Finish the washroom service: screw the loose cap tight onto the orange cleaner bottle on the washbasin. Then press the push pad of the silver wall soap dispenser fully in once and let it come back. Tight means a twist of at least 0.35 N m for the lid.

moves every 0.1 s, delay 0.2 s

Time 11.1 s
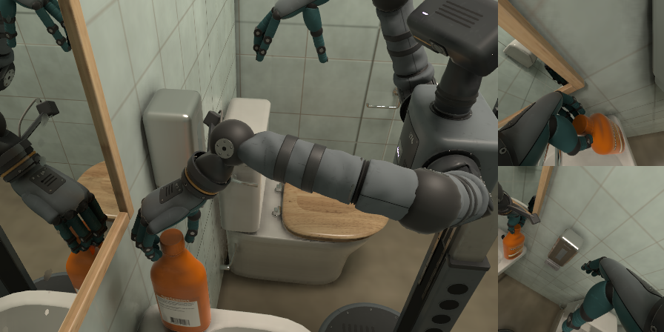C540 R519582435500600500401500513096t515488623i521606624m504606625r487607622l472604602e576567481 L467631366500600500599500514044t516483624i522424626m504423626r488428622l472425610e555590347

Lt500499500
hold
L503492501
L504479501
L508475500502498503500
L512483497507494507500
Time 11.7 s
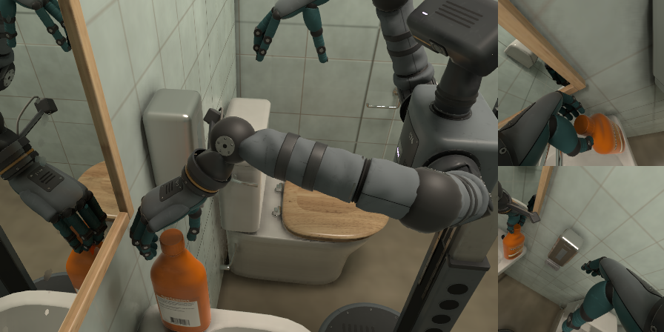C540 R519582435500600500401500513096t515488623i521606624m504606625r487607622l472604602e576567481 L468629366500600500599500514047t515484624i522422626m504422626r488422622l472420609e555590347

L516493495510492510500
L519497494511491511500
L520499495512491511500
R501500502 L518502497512491510500e521522475
L516504498511491510500e518525478
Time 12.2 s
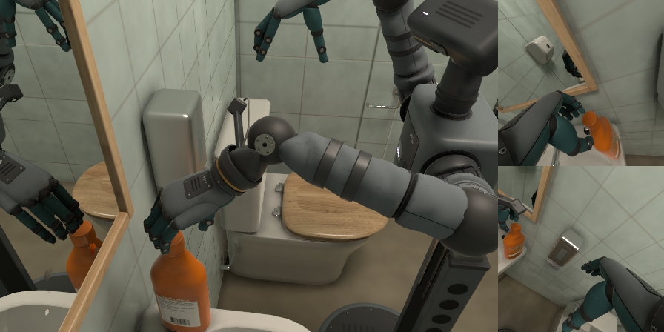C540 R520582435500600500401500513096t515488623i521606624m504606625r487607622l472604602e576567481 L474622364483597515595512528047t515484624i522422626m504422626r488422622l472420609e566591338

L514506498511491511500
L513509498512491511500
L512511498512491510500
L510513498511491510500
L508516499511491510500
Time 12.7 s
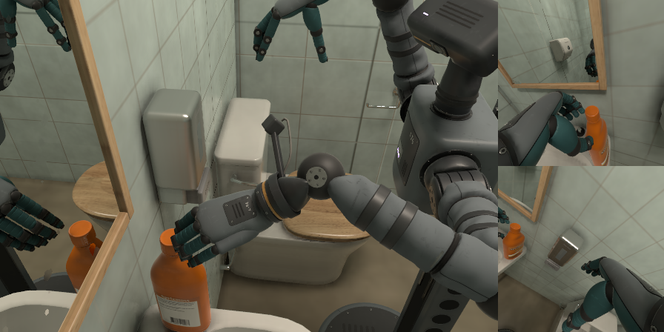C540 R519582435500600500401500513096t515488623i521606624m504606625r487607622l472604602e576568481 L481625363459586531585523548047t515484624i522422626m504422626r488422622l472420609e577606326

L507517500511491511500
L506518501511491511500
L505520501512491510500
L504519500512491511500
L504519500511491511500
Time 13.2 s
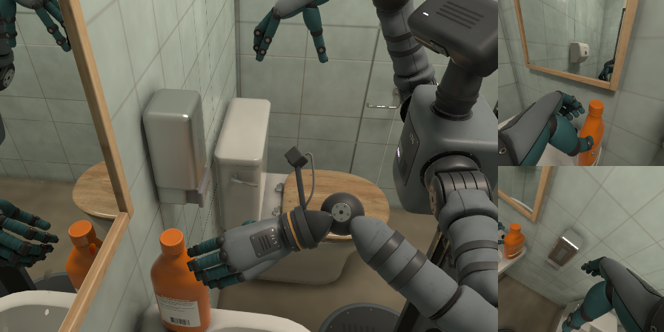C540 R519582435500600500401500513096t515488623i521606624m504606625r487607622l472604602e576568481 L484634362437567539569526567047t515484624i522422626m504422626r488422622l472420609e581628320

L505519500511491511500
L505519500511491511500
L504519501511491511500e504524506
L504518501511491511500e504527508
L504518501511491511500
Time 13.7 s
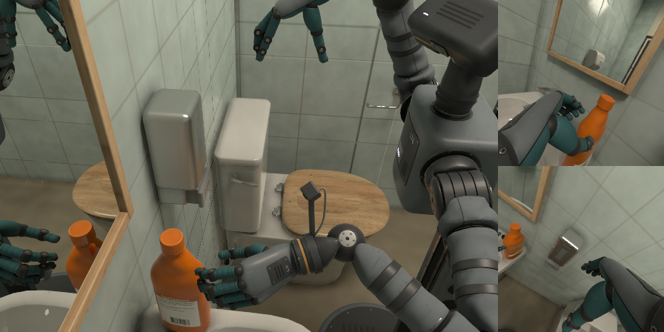C540 R520582435500600500401500513096t515488623i521606624m504606625r487607622l472604602e576568481 L485644362418543539551522583047t515484624i522422626m504422626r488422622l472420609e586645322

L503518501512491511500
L503518502512491511500
L504518502511491511500e508549534
L503518501511491511500e511550542
L503516501510492510500e510541542
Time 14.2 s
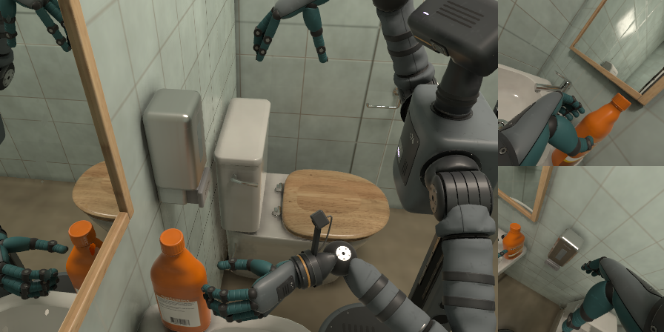C540 R519582435500600500401500513096t515488623i521606624m504606625r487607622l472604602e576568481 L485653362407519531534511593047t515484624i522422626m504422626r488422622l472420609e588666331

L503512502507494507500e507528534
L502508502504496504500e504516522
hold
L501500500
hold
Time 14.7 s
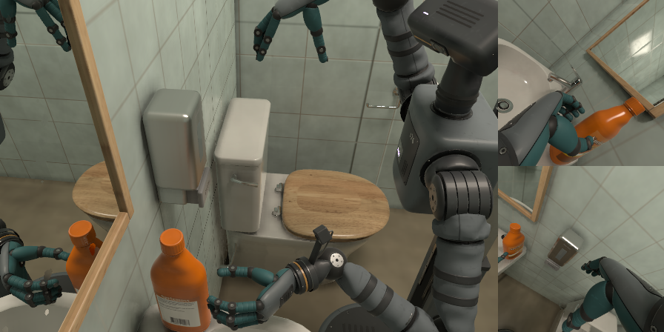C540 R520582435500600500401500513096t515488623i521606624m504606625r487607622l472604602e576568481 L486660362402500520520500598047t515484624i522422626m504422626r488422622l472420609e593685350

hold
Rt500505501i500495501m500494500r500495500l500496502 L500499501t500505500i499495500m500496500r500495500l500495500e499502503
Rt500511501i500489501m500489500r500489500l500492504 L499499501500501501500t500511500i499489500m500490500r500489500l500490499e499504507
Rt500511501i500488501m500488500r500488500l500492504 L497499502t500516500i500485500m500485500r500485500l500486498e497505508
Rt500512500i500488500m500488500r500488500 L495499502500500500500t500516500i500484499m500484499r500484500l500487496e494505508
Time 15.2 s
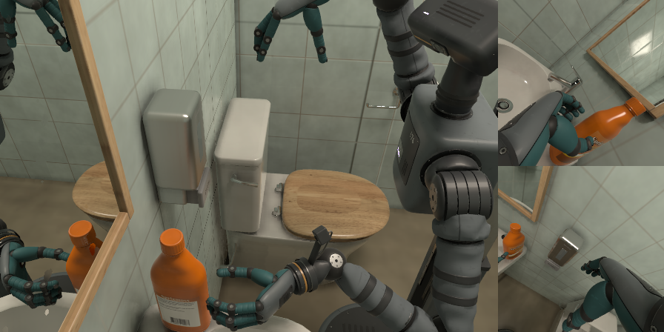C540 R520582435500600500401500513096t515491624i521602625m504603625r488604622l472602604e576567481 L486660362402500520520500598051t515486625i521420626m504420626r488419622l472417609e593685351

Rt500512500i500489500m500488500r500488500l501494503 L494499503
Rt500512500i500489500m500488500r500488500l501490503 L493499503
Rt500507500i500498500m500498500r500494500 L491499503
Rt501521498i500490499m500495499r500496500l500492501 L490499503
Rt500502500i500498500m500497500 L488499503
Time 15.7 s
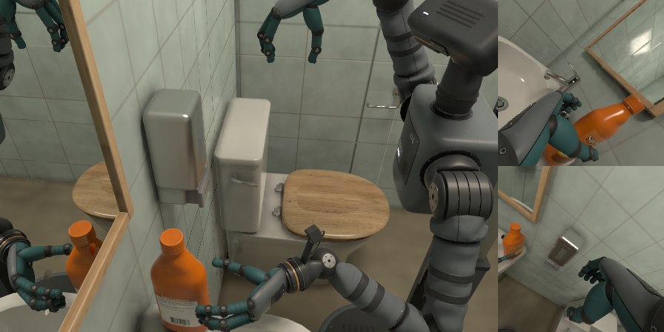C540 R519582435500600500401500513058t515510624i521583626m504584625r488584622l473589609e576568481 L482660363402500521521500598087t515504625i521402625m504402625r487401622l472402605e590688355

Rt501511499i500492500m500494500 L487500504
Rt499492500i500502500m500499500 L486499504
Rt500494500 L485498504e483498503
L486499504
L488499503
